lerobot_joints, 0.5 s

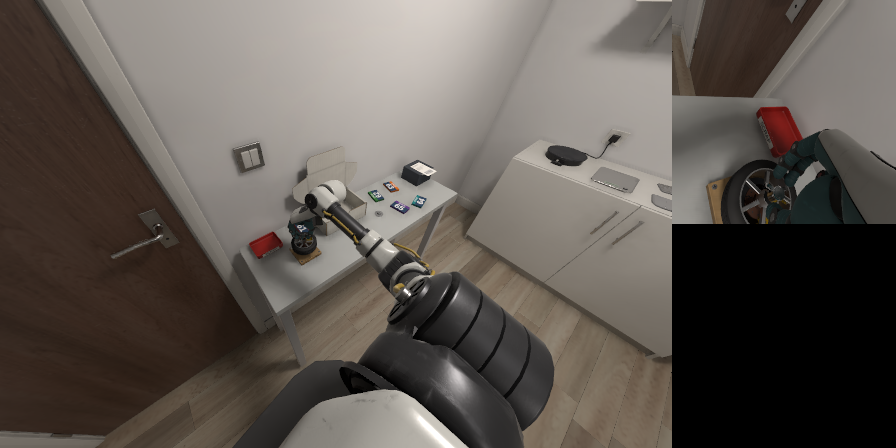R joints 17 38 90 56 -74 -30, 501 -397 99, 0 0 -100, 86 51 0, 25, tips 15 29 123, 23 69 125, 6 68 124, -10 40 65, -21 39 58. Torso joints 403. Base. Head -48 45. Camera 51 -66 708, 47 -53 -71, -75 -67 1
{"j1.pos": 17.0, "j2.pos": 37.6, "j3.pos": 90.2, "j4.pos": 55.9, "j5.pos": -74.4, "j6.pos": -30.4, "grip.pos": 26, "thumb_x.pos": 15.1, "thumb_y.pos": 28.8, "thumb_z.pos": 123.2, "index_x.pos": 23.4, "index_y.pos": 68.6, "index_z.pos": 125.4, "middle_x.pos": 5.9, "middle_y.pos": 68.4, "middle_z.pos": 124.3, "ring_x.pos": -10.0, "ring_y.pos": 39.9, "ring_z.pos": 64.7, "little_x.pos": -21.5, "little_y.pos": 39.2, "little_z.pos": 58.5, "t1.pos": 402.6, "forward.pos": 0.0, "left.pos": 0.0, "turn_left.pos": 0.0, "pan.pos": -48.3, "tilt.pos": 44.5}

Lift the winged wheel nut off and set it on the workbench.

{"j1.pos": 16.8, "j2.pos": 37.5, "j3.pos": 90.2, "j4.pos": 55.9, "j5.pos": -74.2, "j6.pos": -30.4, "grip.pos": 19, "thumb_x.pos": 15.3, "thumb_y.pos": 31.1, "thumb_z.pos": 124.3, "index_x.pos": 23.4, "index_y.pos": 62.4, "index_z.pos": 125.5, "middle_x.pos": 6.2, "middle_y.pos": 64.7, "middle_z.pos": 125.4, "ring_x.pos": -10.0, "ring_y.pos": 40.0, "ring_z.pos": 65.8, "little_x.pos": -20.9, "little_y.pos": 39.3, "little_z.pos": 59.1, "t1.pos": 402.6, "forward.pos": -0.1, "left.pos": 0.1, "turn_left.pos": 0.0, "pan.pos": -48.2, "tilt.pos": 44.5}
